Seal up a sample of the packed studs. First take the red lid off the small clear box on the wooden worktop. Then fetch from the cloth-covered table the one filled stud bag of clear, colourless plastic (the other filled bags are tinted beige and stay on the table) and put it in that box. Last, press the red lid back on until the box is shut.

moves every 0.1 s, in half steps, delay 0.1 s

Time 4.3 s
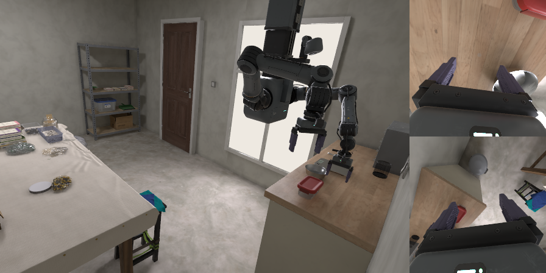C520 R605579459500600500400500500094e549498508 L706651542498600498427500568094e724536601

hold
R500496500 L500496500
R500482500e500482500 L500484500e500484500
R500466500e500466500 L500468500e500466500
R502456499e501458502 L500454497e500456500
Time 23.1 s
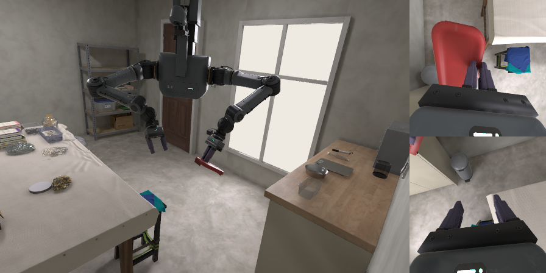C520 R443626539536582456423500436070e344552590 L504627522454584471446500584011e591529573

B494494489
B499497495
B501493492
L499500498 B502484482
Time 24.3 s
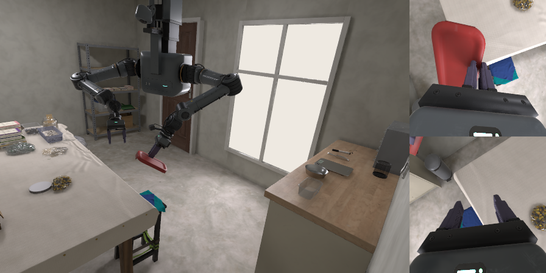C520 R365626563519582446406500467070e290552643 L416627525447584489479500598011e517529544

B506433423
B506433422
B506433423
B506434424
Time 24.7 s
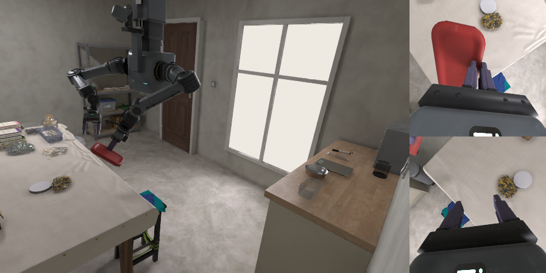C520 R323626588507582443401500488070e264552689 L365627541445584500501500600011e461529538

B505437427
B505440431
B506445436
B506450442
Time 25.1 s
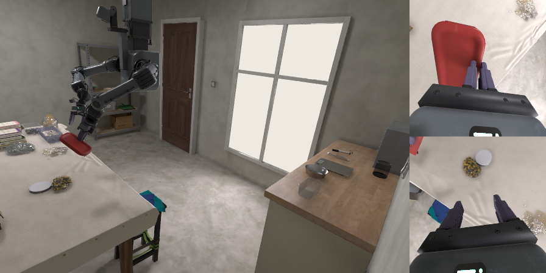C520 R286626625494582443401500510070e251552734 L316627570447584513523500597011e410529544

B505456449
B504463457
B503471466
B503479475
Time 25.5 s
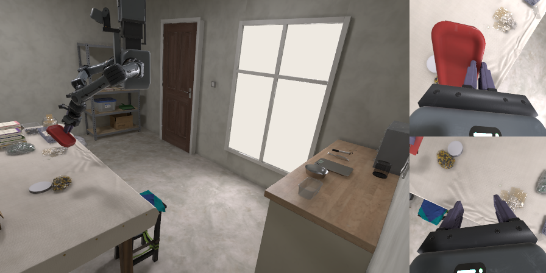C520 R264626656485582445403500526070e248552764 L285627597450584521538500592011e379529554

B502487485
B501495494
hold
hold
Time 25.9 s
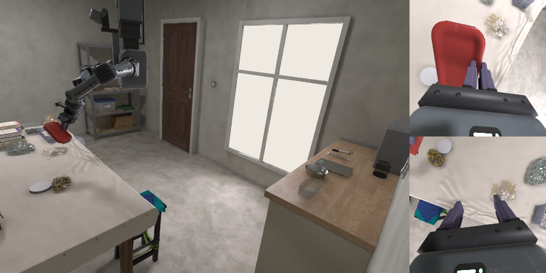C520 R261626662483582445404500529070e248552770 L281627602450584522541500591011e373529557

hold
hold
hold
hold
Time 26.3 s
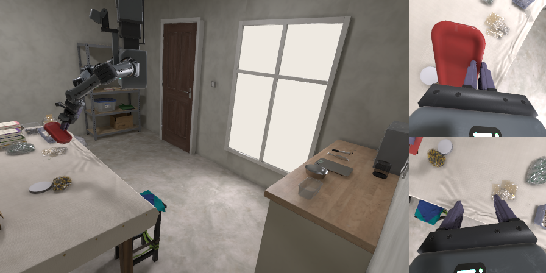C520 R261626661483582445404500529070e248552770 L281627601450584522541500591011e373529556

R493512508500504500500
R485530517500512500500
R477552528500520500500
R467568539500526500500
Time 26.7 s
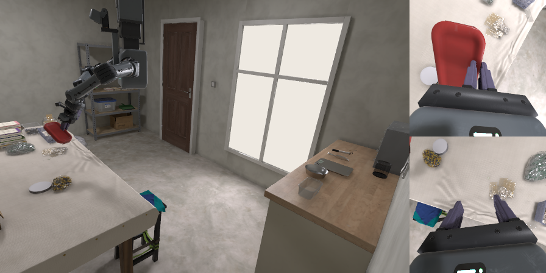C520 R257634666477582448408500540070e249556773 L281627601450584522541500591011e373529557

R462578545500530500500
R459582548500532500500
R460584549498534501500
R462584545498532501500
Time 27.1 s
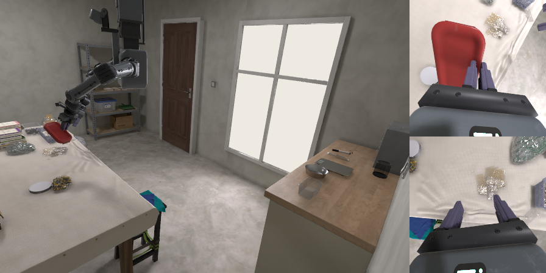C520 R248653677465582455421500561070e255563779 L281627601450584522541500591011e373529557

R464582535500526500500e515530496
R469580522500520500500e509528483
R475576504
R481570492500504500500
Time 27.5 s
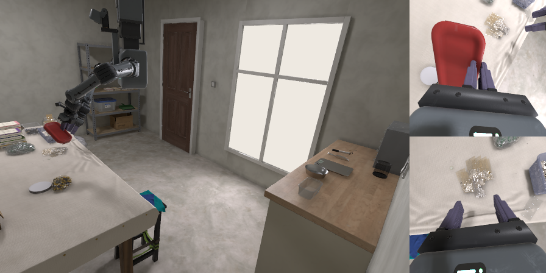C520 R242669680460582459429500570070e257570776 L281627601450584522541500591011e373529557

R489552489
R493532491
R496514498
hold
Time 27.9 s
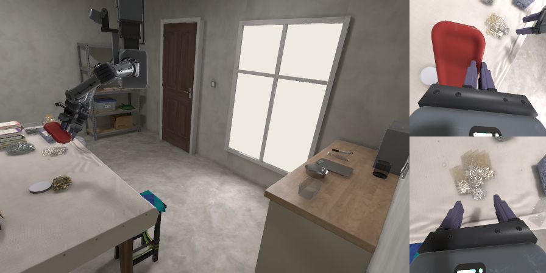C520 R240677679460582460429500571070e259574771 L281627601450584522541500591011e373529557

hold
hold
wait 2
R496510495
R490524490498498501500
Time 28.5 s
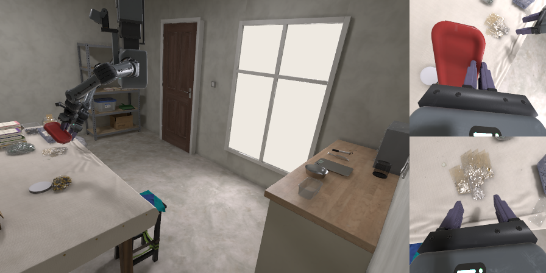C520 R240677679460582460429500571070e259575770 L281627601450584522541500591011e373529557

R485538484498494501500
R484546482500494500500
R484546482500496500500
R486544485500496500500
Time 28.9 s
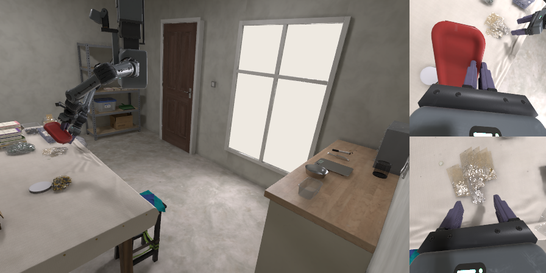C520 R236687675461582458427500568070e260579763 L281627601450584522541500591011e373529557

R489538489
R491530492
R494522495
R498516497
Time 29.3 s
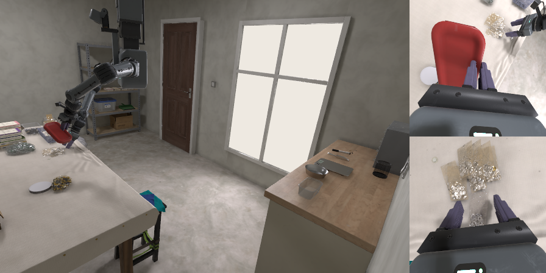C520 R234694672462582457426500567070e263583757 L281627601450584522541500591011e373529557

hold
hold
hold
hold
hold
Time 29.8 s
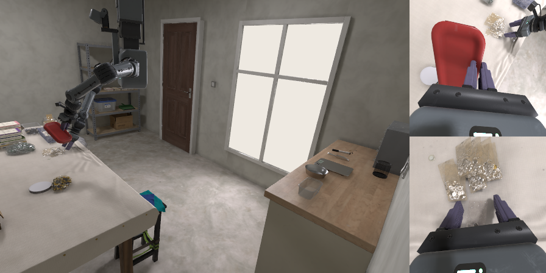C520 R234695672462582457426500567070e263583757 L281627601450584522541500591011e373529557

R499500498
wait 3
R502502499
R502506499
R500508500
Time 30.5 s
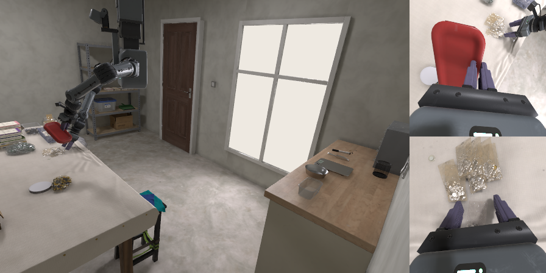C520 R234695672461582457426500567070e264584756 L281627601450584522541500591011e373529557

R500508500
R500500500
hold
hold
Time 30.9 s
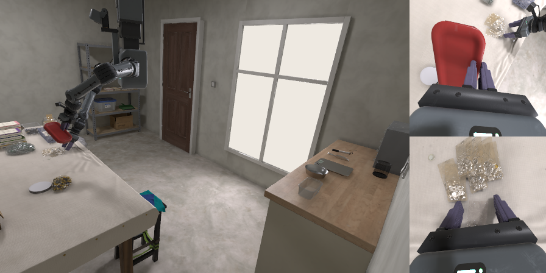C520 R234696672462582457426500567070e264584756 L281627601450584522541500591011e373529557

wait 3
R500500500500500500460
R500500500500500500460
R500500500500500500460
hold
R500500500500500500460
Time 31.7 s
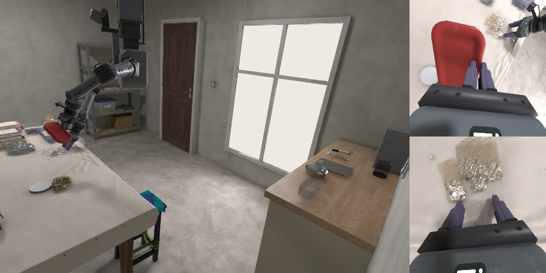C520 R234696672462582457426500567043e264584756 L281627601450584522541500591011e373529557

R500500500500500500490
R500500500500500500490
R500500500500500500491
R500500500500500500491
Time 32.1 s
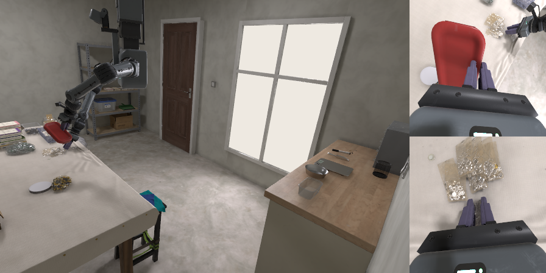C520 R234696672462582457426500567025e264584756 L281627601450584522541500591011e373529557

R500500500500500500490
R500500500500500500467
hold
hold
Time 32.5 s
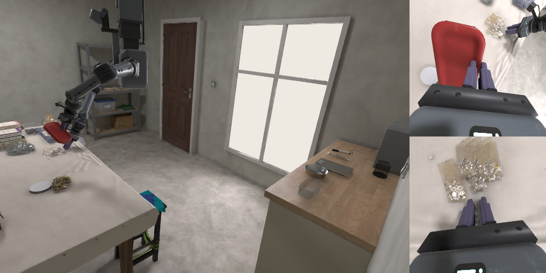C520 R234696672462582457426500567006e264584756 L281627601450584522541500591011e373529557

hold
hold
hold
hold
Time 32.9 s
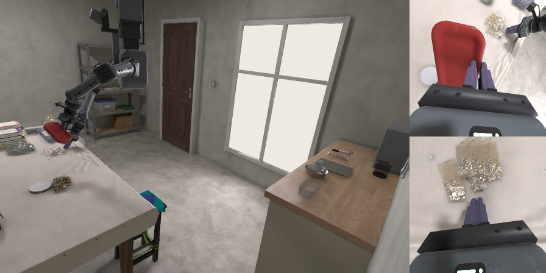C520 R234696672461582457426500567002e264584756 L281627601450584522541500591011e373529557

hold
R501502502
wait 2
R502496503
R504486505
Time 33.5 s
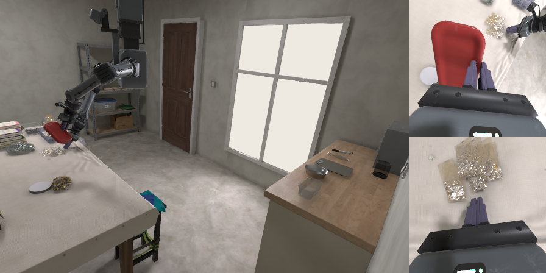C520 R234696672461582457426500567002e263584757 L281627601450584522541500591011e373529557

R505466503
R505448503500498500500
R504430499500496500500
R506416495500496500500
